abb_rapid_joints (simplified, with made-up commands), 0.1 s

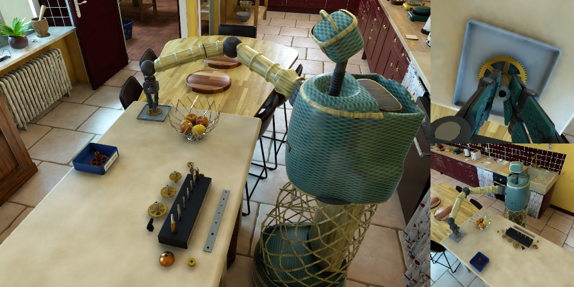R joints 112 56 53 70 108 78 -67, 842 -605 64, 0 1 -100, 97 -26 0, 17. Torso joints 642. Base. Camera 615 1070 1037, -7 -79 -61, -100 9 0
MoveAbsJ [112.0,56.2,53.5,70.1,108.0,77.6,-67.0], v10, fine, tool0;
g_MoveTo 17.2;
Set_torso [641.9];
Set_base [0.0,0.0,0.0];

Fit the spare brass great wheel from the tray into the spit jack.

MoveAbsJ [112.7,56.2,53.6,70.2,108.1,78.2,-66.9], v30, fine, tool0;
g_MoveTo 1.2;
